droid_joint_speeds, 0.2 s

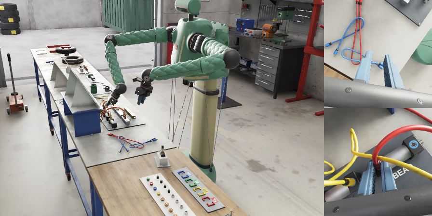R joints 85 26 -126 106 32 -74 126, 759 -92 881, 61 -22 -76, -34 -94 -1, 12. L joints 110 76 -124 117 98 -58 -33, 657 417 1096, 12 -31 -94, -93 -36 0, 22. Torso joints 847. Base. Camera 1396 2229 1866, -41 -83 -38, -90 43 2

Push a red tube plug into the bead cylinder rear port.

[0.00, 0.01, 0.00, 0.01, -0.01, 0.01, 0.01, 0.76, 0.00, 0.00, 0.00, 0.00, 0.00, 0.00, 0.00, 0.80, 0.000, 0.000, 0.000, 0.00]
